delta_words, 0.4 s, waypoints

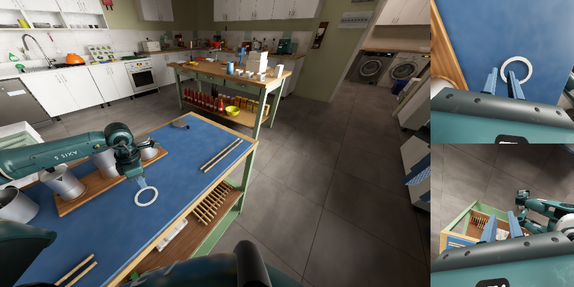R 368 220 151, -1 100 -1, -8 -1 -100, 25. L -269 440 325, 0 100 -1, 52 0 -86, 23. Base. Head 11 39. Camera 1311, 0 62 78, 100 0 0

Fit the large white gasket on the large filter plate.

L down 28 near 2 tipaway 0 B500500500
